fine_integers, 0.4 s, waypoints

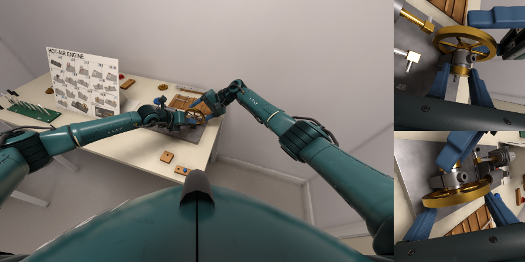R 614 -2 83, 6 75 -65, 24 63 74, 77. L 557 29 78, 44 -63 -63, -29 -77 57, 30. Base. Head 0 50. Camera 106 0 562, 64 0 -77, 0 -100 0
61389,-208,8290,-3753,-27915,-12849,7704,55700,2928,7815,23542,-1615,7013,3043,0,0,0,10,8741

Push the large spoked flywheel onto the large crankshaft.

60886,-64,8280,-3772,-27928,-12815,7700,56247,2780,7912,23513,-1614,7061,141,4,8,2,20,8736
